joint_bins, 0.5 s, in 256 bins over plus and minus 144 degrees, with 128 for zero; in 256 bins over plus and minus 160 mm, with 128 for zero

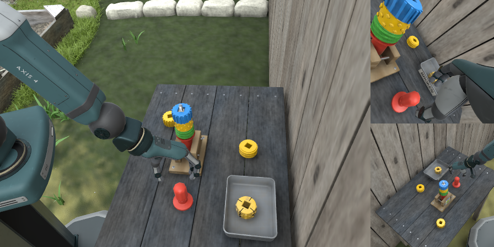R joints 18 14 137 -9 -15, 477 -128 910, -2 -16 -99, 99 -10 0, 63, tips 15 8 124, 21 85 126, 4 86 125. Torso joints 606. Camera 481 -560 1533, 7 69 -72, 97 -22 -12

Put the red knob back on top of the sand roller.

128 136 128 120 128 133 129 134 128 128 122 128 129 122 128 128
